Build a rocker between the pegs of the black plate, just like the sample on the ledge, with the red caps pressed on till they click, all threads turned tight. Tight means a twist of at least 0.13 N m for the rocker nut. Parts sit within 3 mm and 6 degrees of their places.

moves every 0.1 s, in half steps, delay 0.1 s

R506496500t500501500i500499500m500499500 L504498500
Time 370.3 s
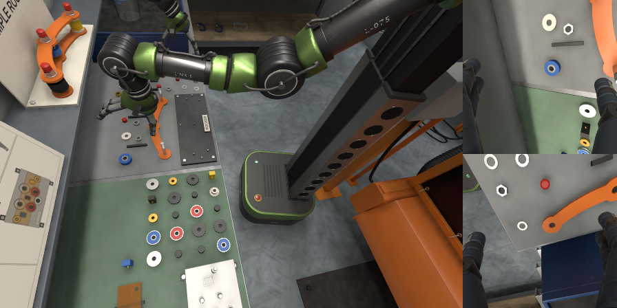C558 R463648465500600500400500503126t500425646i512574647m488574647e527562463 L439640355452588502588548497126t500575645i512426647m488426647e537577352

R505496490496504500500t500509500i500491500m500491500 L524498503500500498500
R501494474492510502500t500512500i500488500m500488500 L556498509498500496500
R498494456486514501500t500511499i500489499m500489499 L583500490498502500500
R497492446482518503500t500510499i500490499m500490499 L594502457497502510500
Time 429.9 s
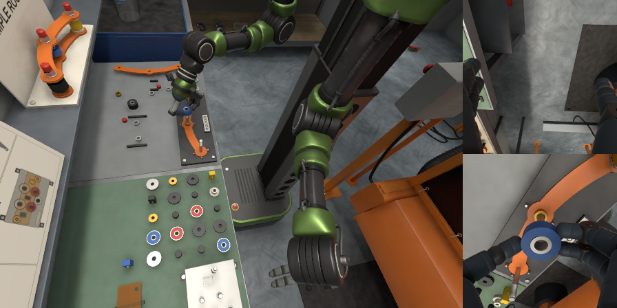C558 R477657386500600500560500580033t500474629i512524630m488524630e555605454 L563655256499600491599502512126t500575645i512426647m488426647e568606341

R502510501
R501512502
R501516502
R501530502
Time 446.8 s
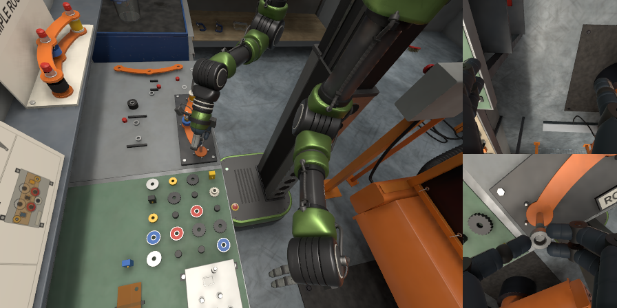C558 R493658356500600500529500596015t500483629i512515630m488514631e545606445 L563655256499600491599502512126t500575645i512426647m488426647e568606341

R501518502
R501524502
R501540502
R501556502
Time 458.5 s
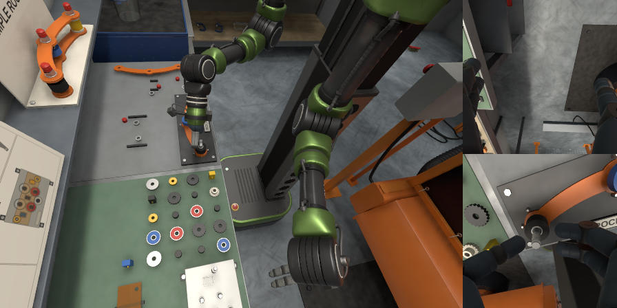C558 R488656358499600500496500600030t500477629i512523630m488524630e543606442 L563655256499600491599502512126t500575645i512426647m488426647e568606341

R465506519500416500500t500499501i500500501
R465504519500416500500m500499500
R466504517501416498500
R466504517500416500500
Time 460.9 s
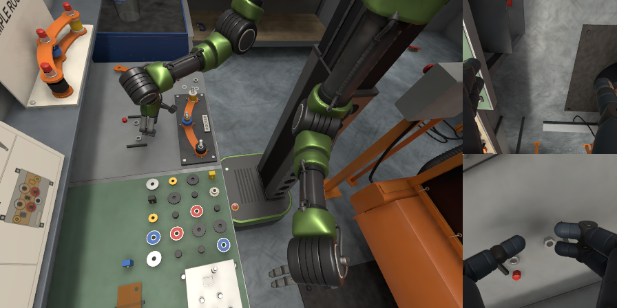C558 R448664372492599491497490401030t500476630i512523631m488523631e515596418 L563655256499600491599502512126t500575645i512426647m488426647e568606342

R476502531512418493500
R472506525505416497500
R469506522502416501500
R467506520499416502500
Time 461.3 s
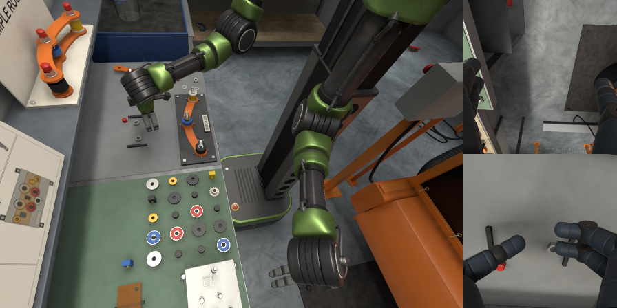C558 R445665378501600500546499411030t500476630i512523631m488523631e516597420 L563655256499600491599502512126t500575645i512426647m488426647e568606342

R467506520499414502500
R465506519499414502500
R468506518499414502500
R466504517498416501500
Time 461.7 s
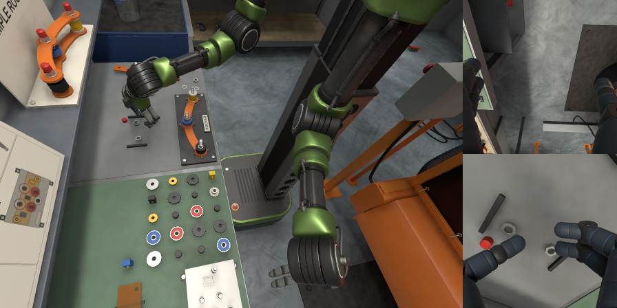C558 R439666381501600500581499442030t500476630i512523631m488523631e520600426 L563655256499600491599502512126t500575645i512426647m488426647e568606342

R470506518498420501500
R470504518498426501500
R474504517499434502500
R477502514499444502500
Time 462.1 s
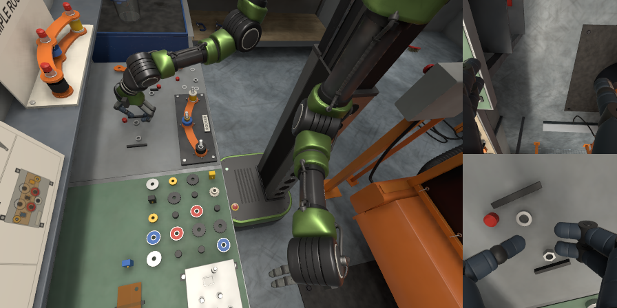C558 R432667384501600500600499495030t500476630i512523631m488523631e521601430 L563655256499600491599502512126t500575645i512426647m488426647e568606342

R482502511498454501500
R485502508498462501500
hold
R497498503500490500500
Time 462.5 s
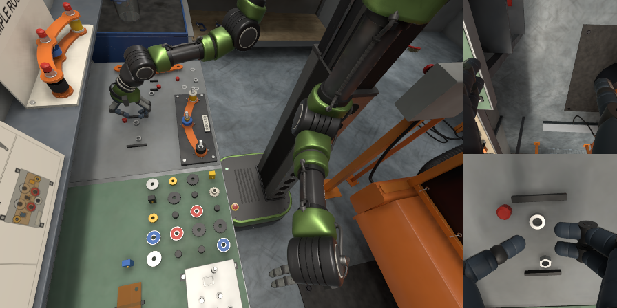C558 R428668386500600500596500527030t500476630i512523631m488523631e520601432 L563655256499600491599502512126t500575645i512426647m488426647e568606342

hold
hold
hold
R501518502
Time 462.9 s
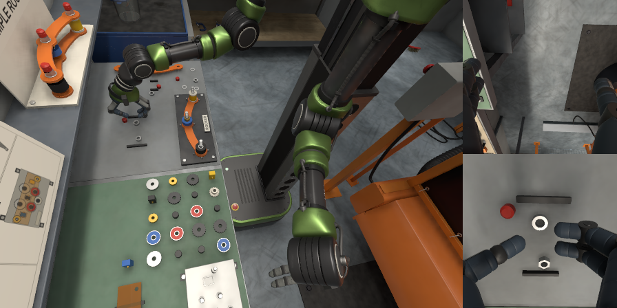C558 R428668386500600500595500531030t500476630i512523631m488523631e520601432 L563655256499600491599502512126t500575645i512426647m488426647e568606342

R501536502
R501546502
R502544501
R502538501
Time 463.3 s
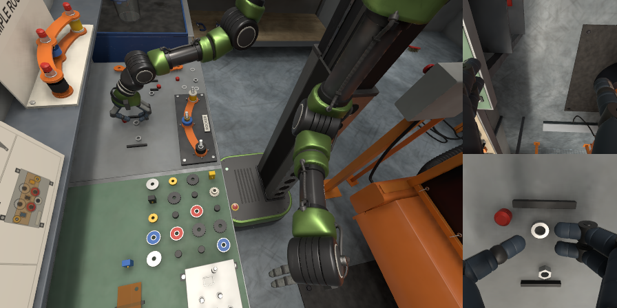C558 R428673386501600500595499531030t500476630i512523631m488523631e519601432 L563655256499600491599502512126t500575645i512426647m488426647e568606342

R502530501t500504500i500495500m500496500
R501518502499500502500t500505500m500495500
R501508502t500505500i500495500m500495500
Rt500505500i500495500m500495500
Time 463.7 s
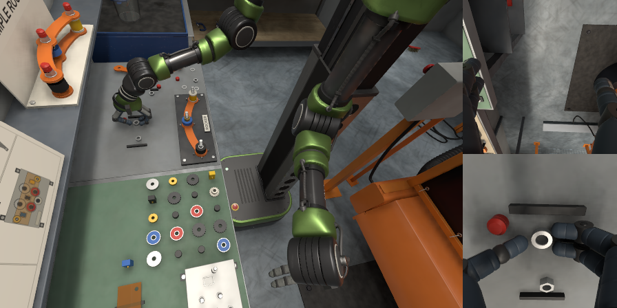C558 R427679386500600500595500531023t500479629i512519631m488519631e518600431 L563655256499600491599502512126t500575645i512426647m488426647e568606342

Rt500505500i500495500m500495500
Rt500505500i500494500m500495500
Rt500500501i500499499m500499499
Rt500502499i500498499m500499499
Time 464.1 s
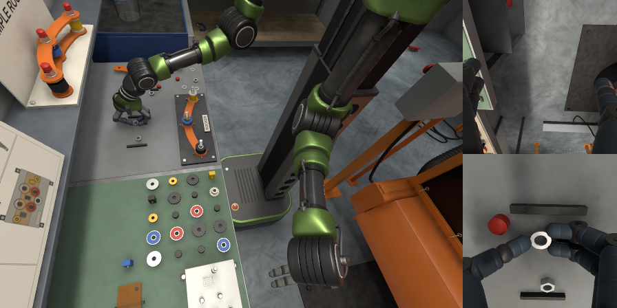C558 R427679386499600500595501531016t500482630i512515631m488515631e518600431 L563655256499600491599502512126t500575645i512426647m488426647e568606342

R505504504t500503498i500498498m500498498
R505492504
R508480500t500504499
R516472496i500497499
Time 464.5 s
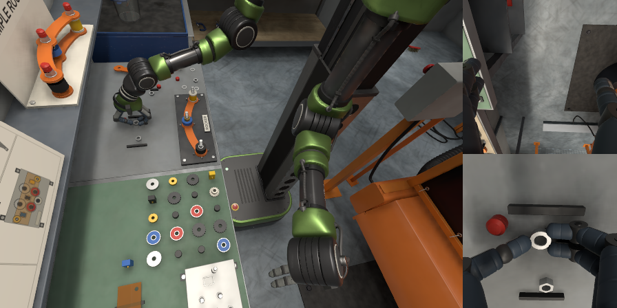C558 R428678386500600500595500531015t500483629i512515631m488515630e518601431 L563655256499600491599502512126t500575645i512426647m488426647e568606342

R530470490
R554468478m500497499
R574464468
R591460458
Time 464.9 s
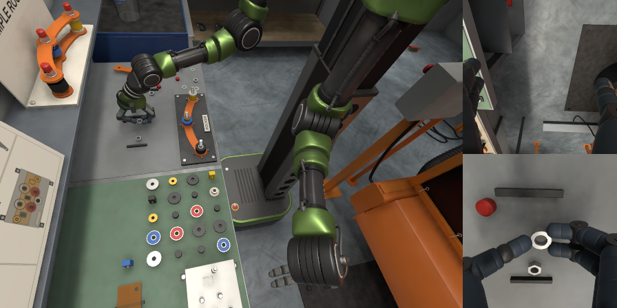C558 R434673383500600500595500531015t500483629i512515631m488515631e523602433 L563655256499600491599502512126t500575645i512426647m488426647e568606342

R601456455
R605454454
R605454454
R606456452
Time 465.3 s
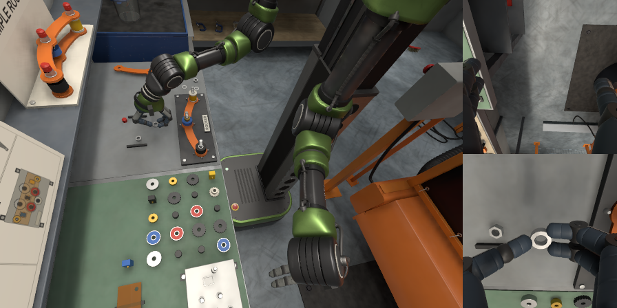C558 R452665375499600500595501531015t500483629i512515631m488515631e534605436 L563655256499600491599502512126t500575645i512426647m488426647e568606342

R608458452
R608460452
R608462452
R608468450
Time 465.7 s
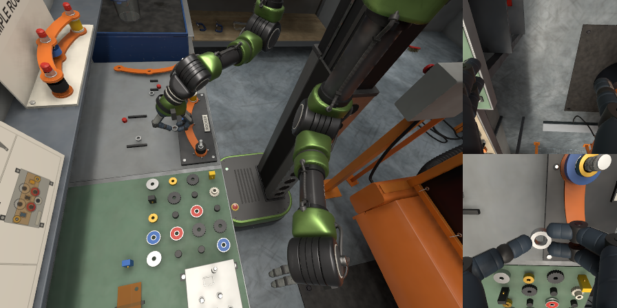C558 R471657366499600500595501531015t500483629i512515631m488515631e540606440 L563655256499600491599502512126t500575645i512426647m488426647e568606342

R606478452
R590498462
R567514472
R540516485
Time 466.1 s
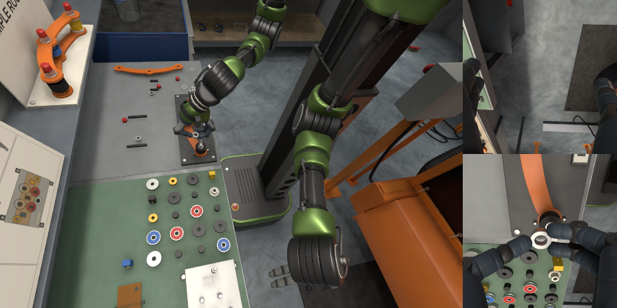C558 R489655358499600500595501531015t500483629i512515631m488515631e543606441 L563655256499600491599502512126t500575645i512426647m488426647e568606341

hold
hold
R501500502
hold
R501500502
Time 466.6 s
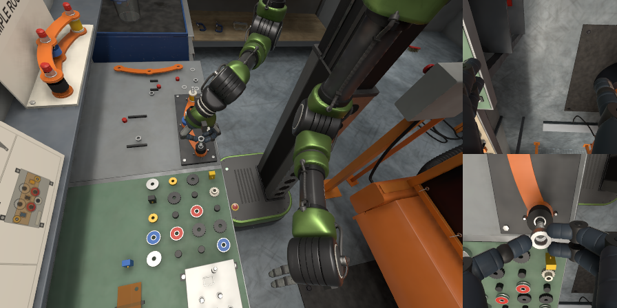C558 R492656356500600500595500531015t500483629i512515631m488515631e543606441 L563655256499600491599502512126t500575645i512426647m488426647e568606341

R501504502
R499508502501500498500
R499510502
R499512502
R501514502
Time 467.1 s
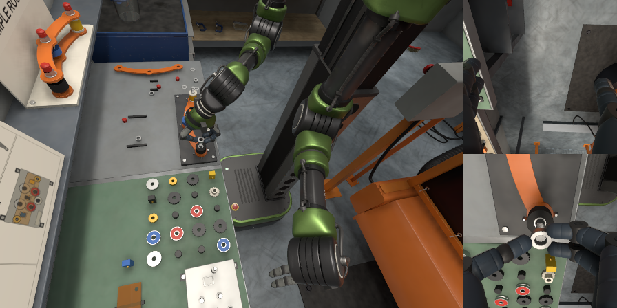C558 R492658356501600500595499531015t500483629i512515631m488515631e543606440 L563655256499600491599502512126t500575645i512426647m488426647e568606341

R501520502
R501534502
R501544502t500502498i500497498m500498499
R501534502t500501500i500499500m500499500
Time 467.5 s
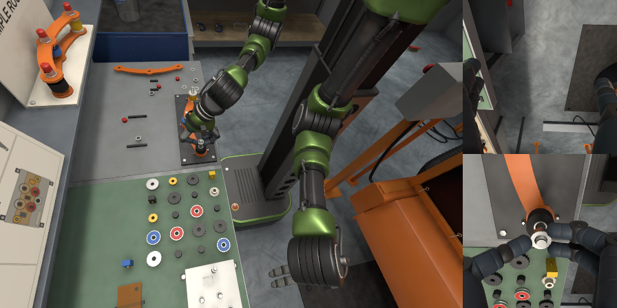C558 R492661356501600500595499531015t500483629i512515631m488515631e543606440 L563655256499600491599502512126t500575645i512426647m488426647e568606341

R501518502t500499500i500501500m500501500
Rt500498500i500502500m500502500
Rt500496500i500504500m500504500
Rt500495500i500505500m500505500
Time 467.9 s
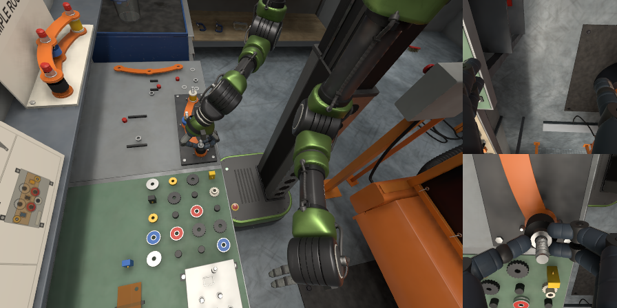C558 R492666356501600500595499531017t500482629i512516631m488516631e543606440 L563655256499600491599502512126t500575645i512426647m488426647e568606341

Rt500494501i500505500m500505500
Rt500497500i500503499
Rt500499500
hold
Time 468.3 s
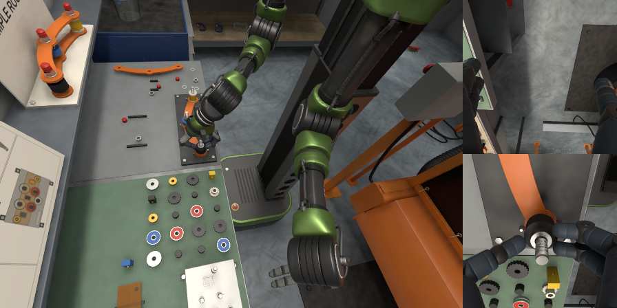C558 R492666356501600500595499531028t500476629i512522631m488522631e543606440 L563655256499600491599502512126t500575645i512426647m488426647e568606341

hold
R501468502
R499440504t500496500i500505500m500504500
R488432511498510499500t500490500i500510500m500510500
R473448521501522498500t500491500
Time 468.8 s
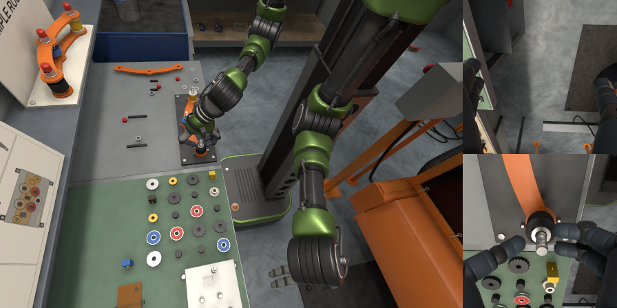C558 R492662356501600500595499531030t500476629i512523630m488523631e543606440 L563655256499600491599502512126t500575645i512426647m488426647e568606341

R453468532501536496500
R436480542501546496500
R418486551500558494500
R408486558500566494500
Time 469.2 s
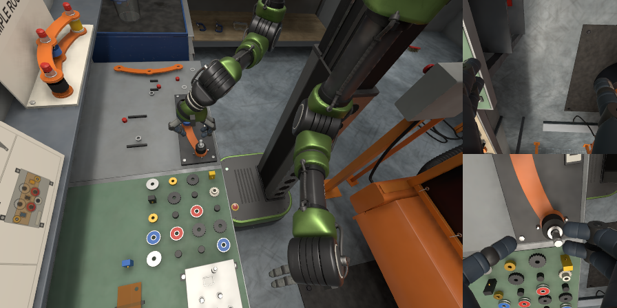C558 R486655360502600500599498516047t500467629i512531631m488531631e542606439 L563655256499600491599502512126t500575645i512426647m488426647e568606341

R402486563500572494500
R399486566500576494500
R397486568500576494500
R396486570498576493500
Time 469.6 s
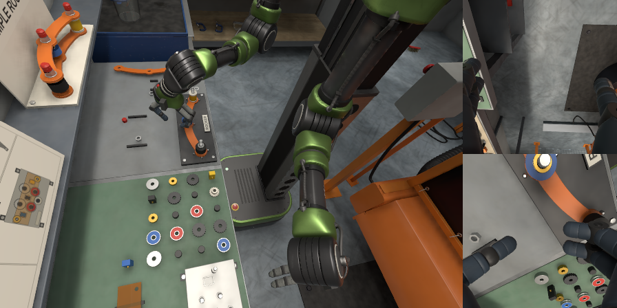C558 R469653370507600497596493474048t500467629i512532631m488532631e535604434 L563655256499600491599502512126t500575645i512426647m488426647e568606341

R397484568497576495500
R399484568497576495500
R402486565497574497500
R409486563497570497500
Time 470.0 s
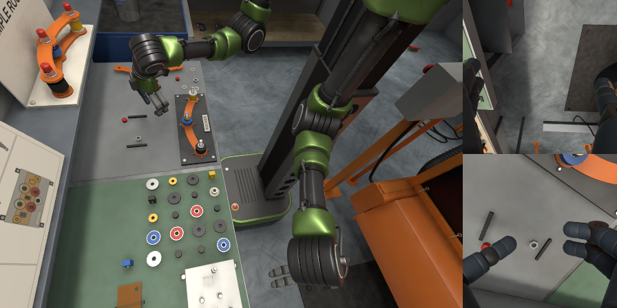C558 R448650383509599490569487428048t500467629i512532631m488532631e523602429 L563655256499600491599502512126t500575645i512426647m488426647e568606342

R419488556497560497500
R430488548496552499500
R443490539496542499500
R457492531498534499500
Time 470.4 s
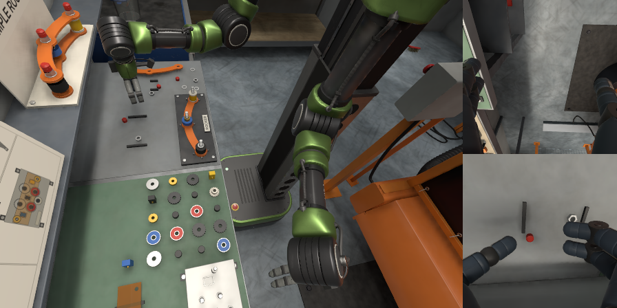C558 R434648392506599485539484409048t500467629i512532631m488532631e511597427 L563655256499600491599502512126t500575645i512426647m488426647e568606342

R475496520498520499500
hold
R499498504
hold
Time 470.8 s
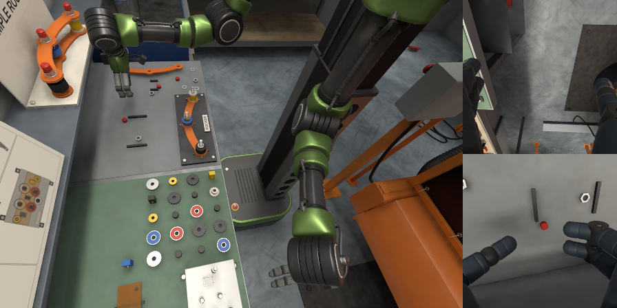C558 R426647397504598483520482404048t500467629i512532631m488532631e506595427 L563655256499600491599502512126t500575645i512426647m488426647e568606342

hold
hold
B499493500
B496482500
B494469500
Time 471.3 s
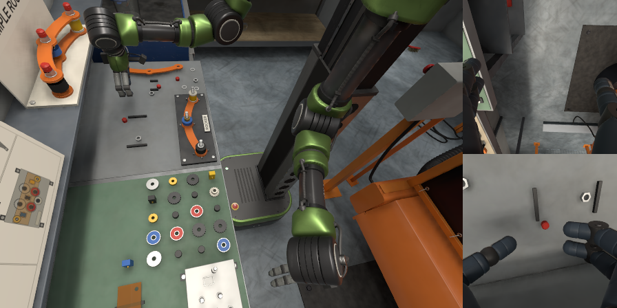C558 R426647398504598483520483404048t500467629i512532631m488532631e505595428 L563655256499600492599502512126t500575645i512426647m488426647e568606343

B491458500
B489449499
B488443499
B488440500
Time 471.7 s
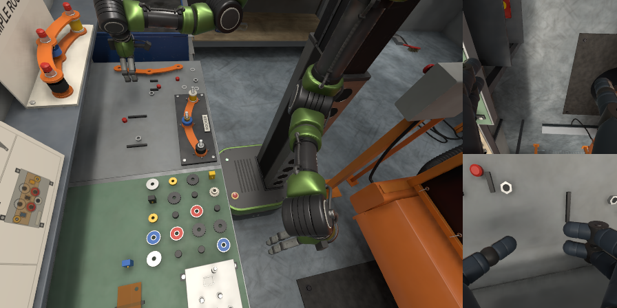C558 R426647420504598483520482404048t500467629i512532631m488532631e506595446 L563655278499600491599502512126t500575645i512426647m488426647e569606361

B488440500
B488443499
B489448499
B491456500
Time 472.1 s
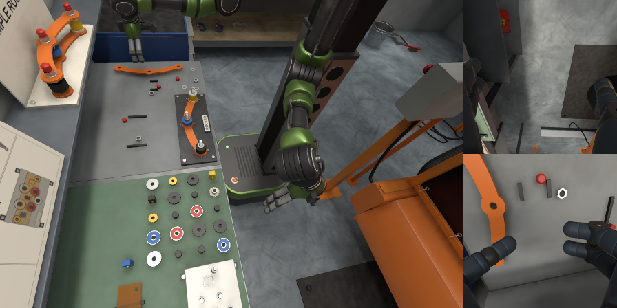C558 R426647447504598483520482404048t500467629i512532631m488532631e506595473 L563655305499600491599502512126t500575645i512426647m488426647e568606387

B493466500
B495478500
B498490500
hold
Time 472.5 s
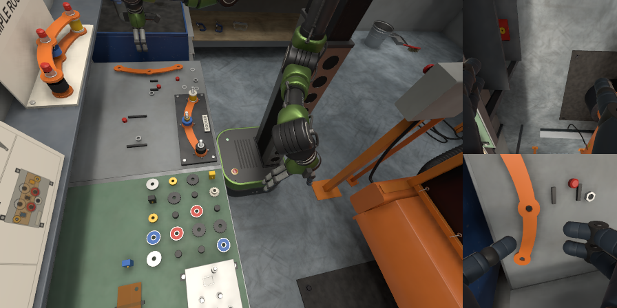C558 R427647461504598482520482404048t500467629i512532631m488532631e506595489 L563654319499600491599502512126t500575645i512426647m488426647e569606403

hold
hold
hold
hold
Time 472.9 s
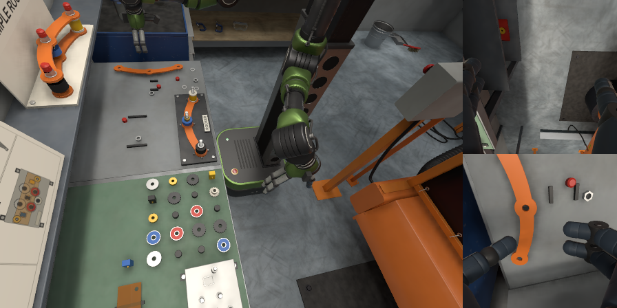C558 R426647459504598483520483404048t500467629i512532631m488532631e506595489 L563656317499600492599502512126t500575645i512426647m488426647e569606403

hold
hold
hold
hold
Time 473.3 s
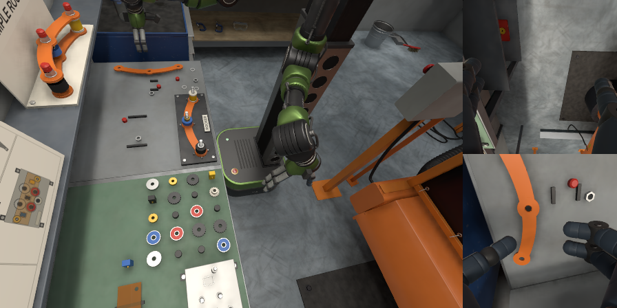C558 R427647460504598483520482404048t500467629i512532631m488532631e506595489 L563655318499600491599502512126t500575645i512426647m488426647e569606404

R501522502
R500548506502500501500
R500572508
R497580510502500501500
